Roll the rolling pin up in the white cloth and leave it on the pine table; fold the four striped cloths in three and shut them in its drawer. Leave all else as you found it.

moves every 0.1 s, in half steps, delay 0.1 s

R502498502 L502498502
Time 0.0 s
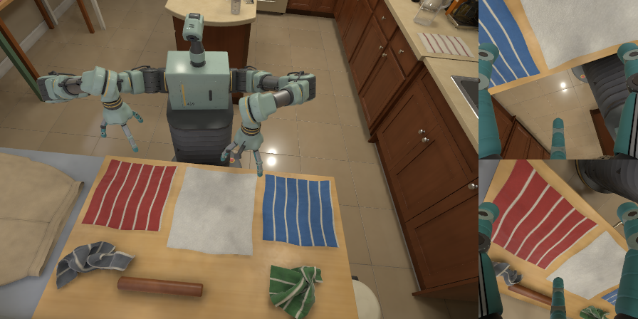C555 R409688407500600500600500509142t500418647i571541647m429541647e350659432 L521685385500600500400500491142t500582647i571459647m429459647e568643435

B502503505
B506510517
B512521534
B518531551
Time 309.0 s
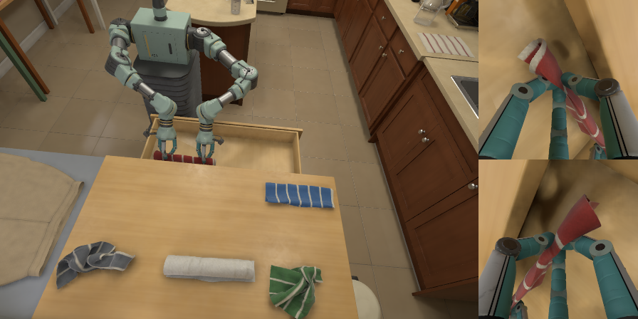C555 R432754432496585447506553585000t500488645i505503643m495504643e379679501 L477755428496585447493447415000t500512646i503497647m493498646e526695512

hold
hold
hold
hold
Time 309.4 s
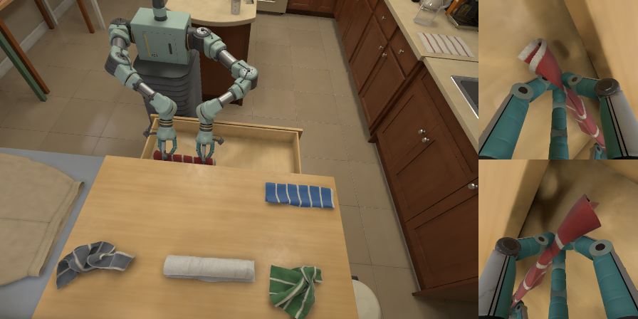C555 R432754432496585447506553585000t500488645i505503643m495504643e379679501 L477755428496585447493447416000t500512646i503497647m493498646e526695512

R498500498 L498498498
R497502494 L497500494
R497506490498500500500 L497504488498500500500
R497510488 L497508488
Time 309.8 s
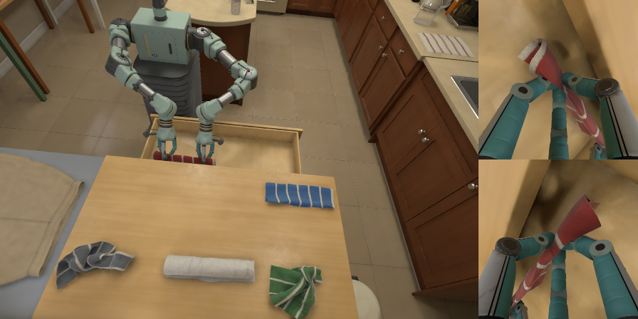C555 R431755430496585447507553584000t500488645i505503643m495504643e379680501 L477755427496585447493447416000t500512646i503497647m493498646e525695512

R497512492496500500500 L499512490496500500500
R498514498 L498514498
R497516508e496526498 L499516508
R498518518496500500500e492526495 L498518516498500500500
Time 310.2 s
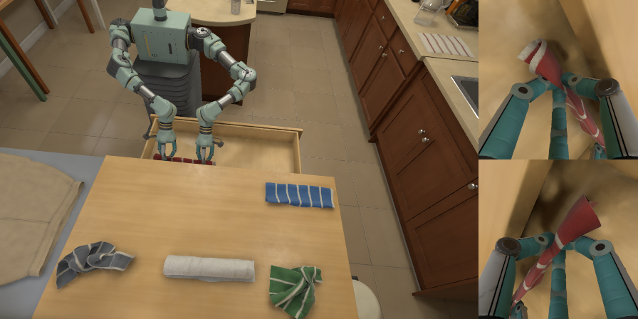C555 R431757429496584446506554584000t500488645i505503643m495504643e380683500 L477758426496584446493446416000t500512646i503497647m493498646e525697511

R499520524 L500518522496500500500
R499520526 L499518526
R499518526 L501518526e509508509
R499518526 L501520526
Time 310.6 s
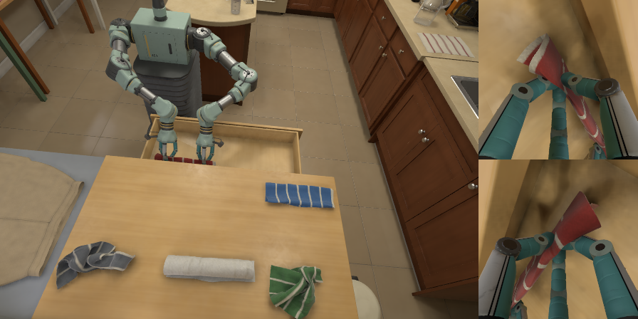C555 R432761432496583445507556583000t500488645i505503643m495504643e378685500 L477761429496583445493444417000t500512646i503497647m493498646e526699513

R499518526 L501520526
R499520526 L501520526
R499520528 L501520528
R501520528 L501518528
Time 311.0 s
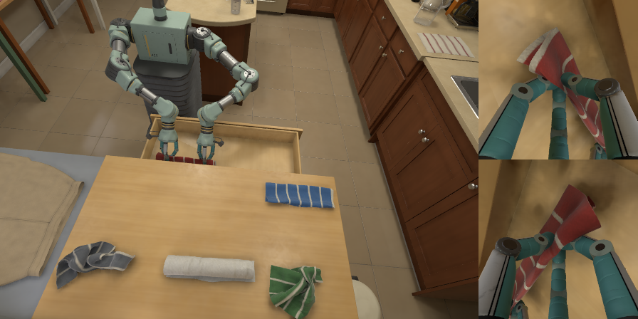C555 R432764436496583445507556583000t500488645i505503643m495504643e377685500 L478764433496583444493444417000t500512646i503497647m493498646e528700515

R501518528 L501518528
R501516530 L501516528
R501514528 L501514526
R501512530502500500500 L501512528502500500500
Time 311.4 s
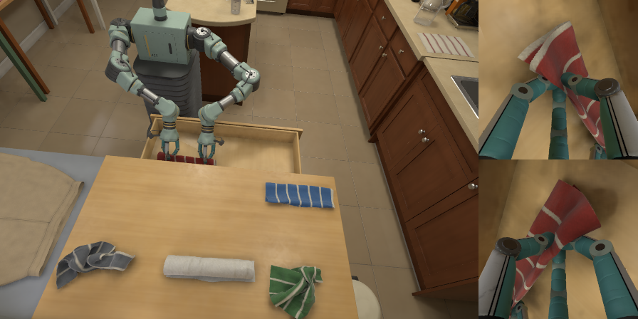C555 R432768440496583445507556583000t500488645i505503643m495504643e377686499 L478768437496583444493444417000t500512646i503497647m493498646e530702517

R501512528 L501512528
R501510528504500500500 L501510528504500500500
R501510528 L501510528504500500500
R501508528504500500500 L501508528504500500500
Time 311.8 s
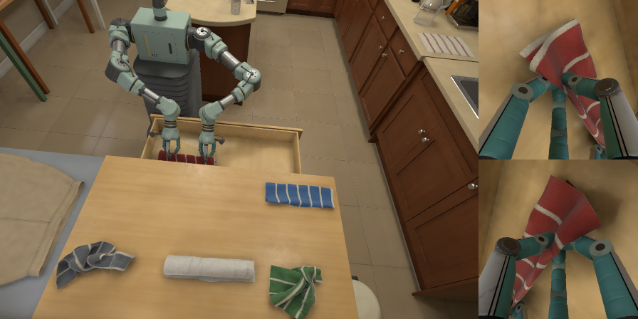C555 R433769444496584446506555584000t500488645i505503643m495504643e377686499 L478770441496584445493445417000t500512646i503497647m493498646e531702518

R499506526 L501506524
R500504522 L500504520502500500500
L498500514
Ri477486481
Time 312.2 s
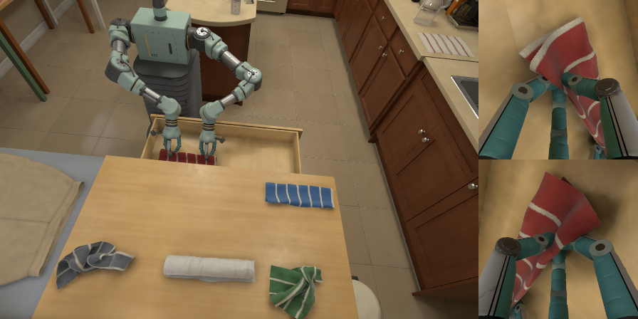C555 R433771448496585447506553584000t500488645i505503643m495504643e377686499 L479771444496585447494447416000t500512646i503497647m493498646e533703520

R498498504
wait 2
R498496502t500519489i481488485m520488484 L498496500t500480488i475515477m527514478
R498496500t500505496i495497495m505496495 Lt500494495i492505490m510504491
R498494498t500488500i514508502m486507502 L498494496t500511500i514493499m489492499
R498492496t500483502i521512504m479511504 L498492496t500518501i522489500m481488500
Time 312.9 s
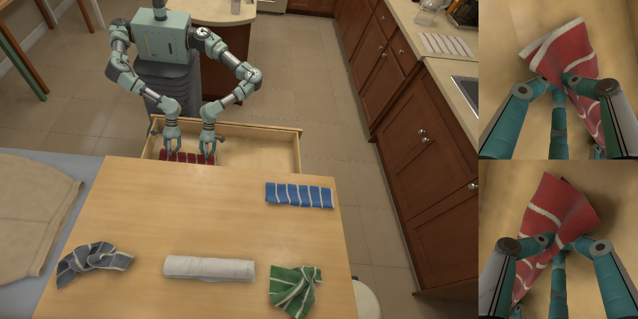C555 R433771448496585447506553584002t500487645i506503643m494504643e377686499 L478771444496585447494447416001t500513645i504497645m493497645e533703520

R498492496t500481502i523513504m477513504 L499490494t500519502i525487502m478487502
R497492494t500490501i513507502m487508502 L496490496t500511501i515491502m486492502
R496492496t500497500i504502501m495503501 L498492496t500503500i506496501m495497501
Rt500501500 L498494498t500499500
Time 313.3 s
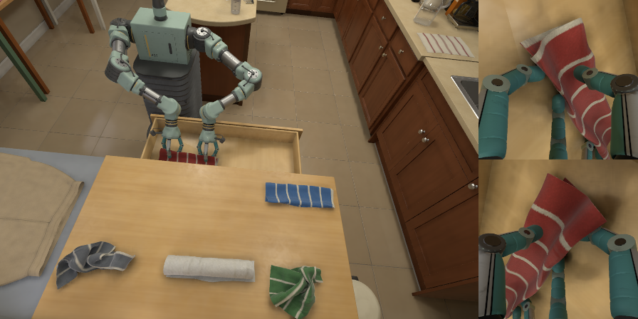C555 R433770447496585447506553584045t500469646i526515646m474515646e377686499 L478770443496585447494447416044t500531647i526485646m474485646e532703520

R498494500 Li499500500
Rm501499500 L498496500
hold
hold
hold
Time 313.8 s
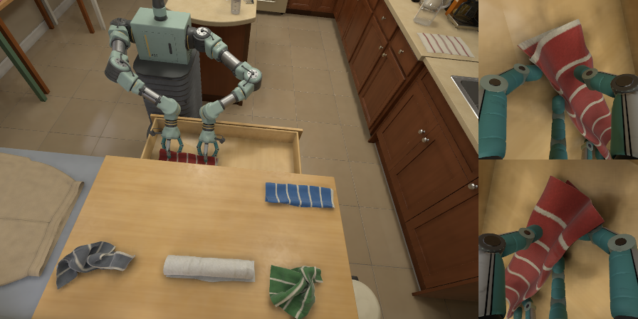C555 R433770446496585447506553584044t500470647i526515647m474515647e377686499 L478770443496585447494447416044t500530647i526485647m474485647e532702519

R499498508 L499496510
R500498516 L500496516
R501496526 L501496526
R500496534 L500496532
R500496536 L500496536
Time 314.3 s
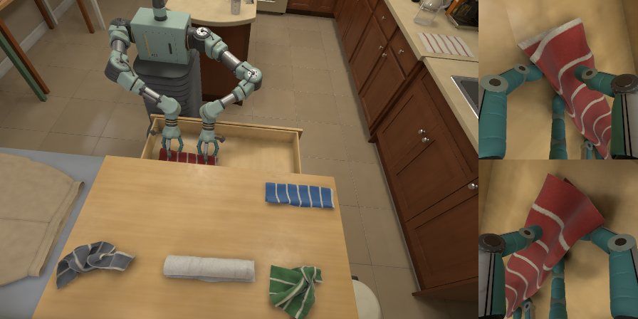C555 R433770448496585447506553584044t500470647i526515647m474515647e377685499 L479770445496585447494447416044t500530647i526485647m474485647e533702521

R500496534 L502496536
R501496530 L500496532
R501494526 L501494528
R500484522 L502486522
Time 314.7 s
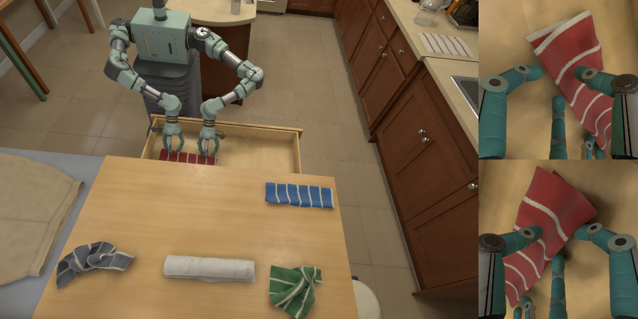C555 R433770453496585447506553584044t500470647i526515647m474515647e377684500 L479770449496585447494447416044t500530647i526485647m474485647e535702523

R500470520t500496500i503502500m497502500 L500472520t500504500i504498500m496498500e508478505
R498448516t500488500i511506500m489506500 L498448514t500513500i511494500m489494500e506472503
R499430512t500480500i518510500m482510500 L497428512t500520500i518490500m482490500e504464500
R498416504t500478500i520511500m480511500 L498416504t500521500i519489500m481489500e504462500
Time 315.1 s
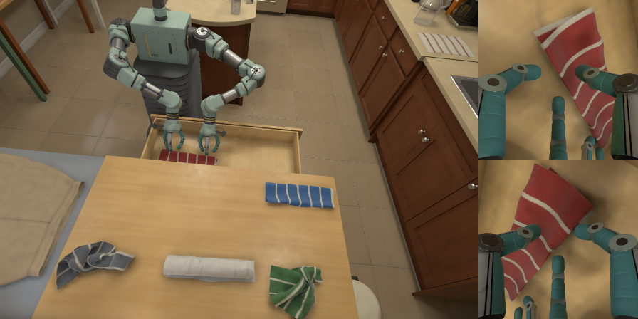C555 R433767456496585447506553584051t500466647i529517647m471517647e376680500 L479767452496585447494447416052t500535647i529483647m470483647e537700524

R498410498 L498410498
R497404488 L498404486
R496400477m497502499 L496398477t500503500
R496392465 L494390465
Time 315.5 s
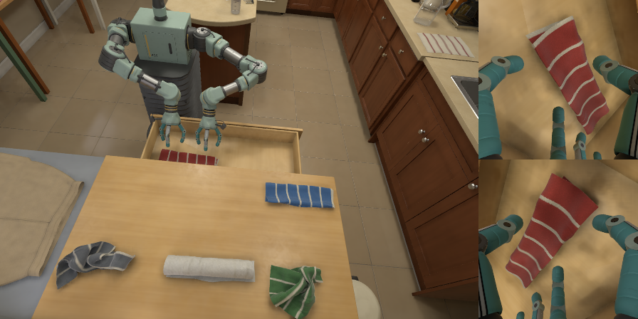C555 R433754455496585447506553584094t500444647i548527647m452527647e374671501 L479754452496585447494447416093t500555647i547472647m452473647e538694525

R495388459 L495388459
R495396459 L495396459
R494414465 L494414465
R496444477 L496442477
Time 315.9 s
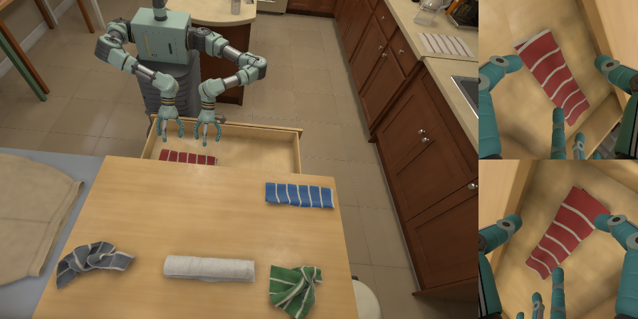C555 R433736449496585447506553584096t500444647i549527647m451528646e373661503 L479736445496585447493447416095t500556647i548472647m452473647e535685521

hold
R498488498
hold
L498496502
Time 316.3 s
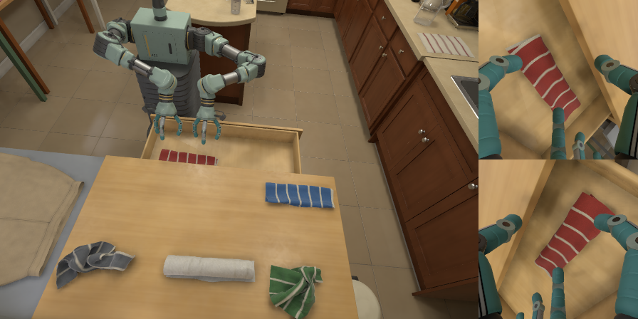C555 R433731446496585447506553584096t500444647i549527647m451528646e373660504 L478731443496585447493447416095t500556647i548472647m452473647e534683521

hold
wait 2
B500503500
B501508500
B501514500
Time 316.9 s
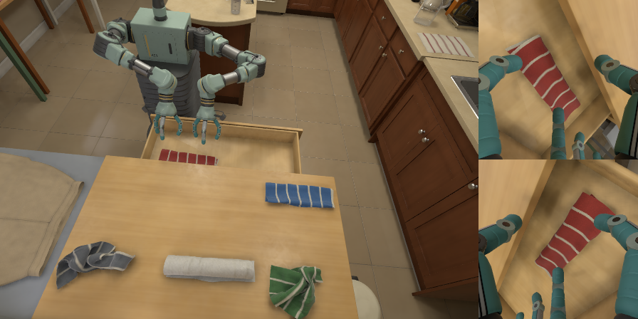C555 R433730446496585447507553584096t500444647i549527647m451528646e374660504 L479730443496585447493447416095t500556647i548472647m452473647e535683520

B502520500
B502527500
B503532500
B503537500
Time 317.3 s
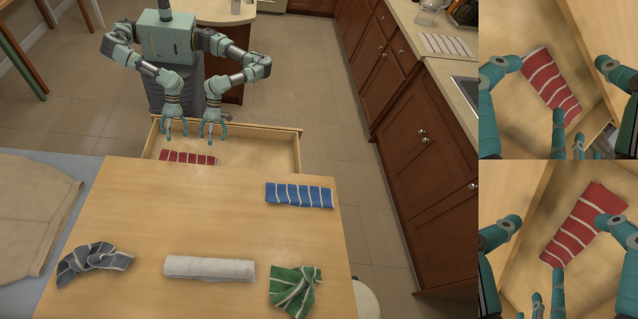C555 R442731445496585447506553584096t500444647i549527647m451528646e380660503 L487731442496585447493447416095t500556647i548472647m452473647e542683519

B504542500
B504548500
B504552500
B504556500
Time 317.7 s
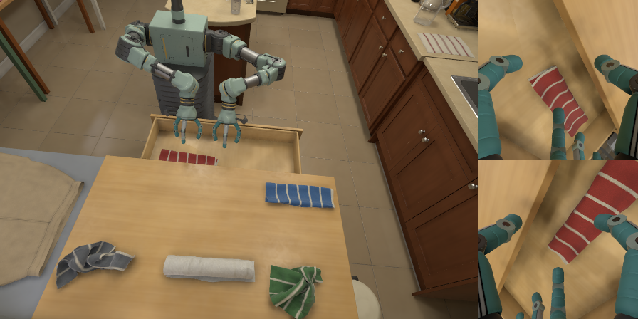C555 R462731442496585447506553584096t500444647i549527647m451528646e402660499 L507731438496585447493447416095t500556647i548472647m452473647e563683516

B505559500
B506563500
B506565500
B506568500
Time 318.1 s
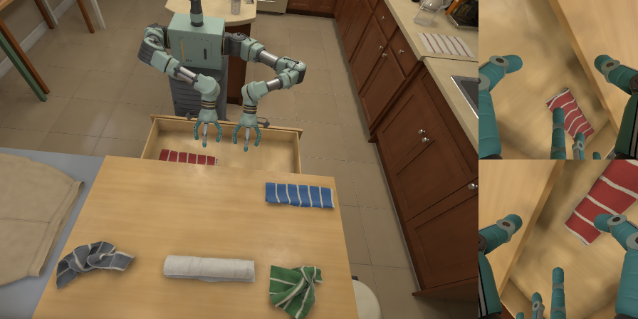C555 R483731438496585447506553584096t500444647i549527647m451528646e420660496 L529730435496585447493447416095t500556647i548472647m452473647e581683513

B506569500
R498496504 B506571500
B506571500
B506571500
